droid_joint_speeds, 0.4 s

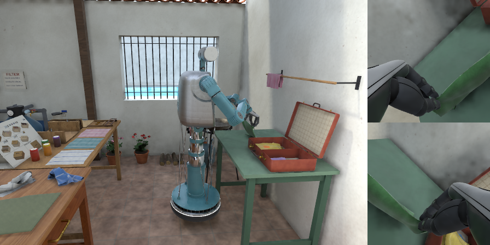R joints 40 17 -57 104 8 -88 58, 476 -56 158, 1 0 -100, 100 0 1, 0, tips 15 40 125, 20 52 126, 2 49 126. L joints 34 30 -48 111 14 -83 52, 476 149 158, 0 0 -100, -100 0 0, 0, tips 16 -36 125, 22 -51 126, 3 -48 125. Torso joints 401. Base. Camera -273 -1755 682, 9 96 -27, 100 -9 0

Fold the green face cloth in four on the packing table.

[-0.23, 0.09, -0.14, 0.15, -0.21, 0.06, 0.16, 1.00, 0.000, 0.000, 0.000, 0.000, 0.000, 0.000, 0.000, 0.000, 0.000, -0.28, 0.09, -0.09, 0.16, -0.23, 0.10, 0.16, 1.00, 0.000, 0.000, 0.000, 0.000, 0.000, 0.000, 0.000, 0.000, 0.000, -0.003, 0.000, 0.000, 0.000]
